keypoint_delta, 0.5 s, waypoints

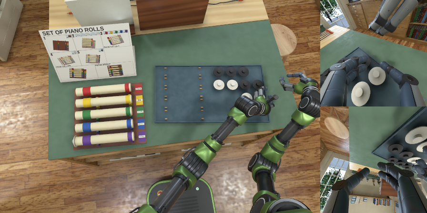R 609 1045 469, -27 70 67, -81 22 -55, 17, tips 0 -18 145, 12 17 147, -12 17 147. L 521 1087 403, 50 52 70, 67 28 -69, 28, tips 0 23 146, 12 -22 147, -12 -22 147. Base. Camera 1194, 0 95 30, 100 0 0

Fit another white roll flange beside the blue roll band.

R500500499t500500501i500500500m500500500 L500556502503498498497496504t500500500i500500500m500500500 B500500500
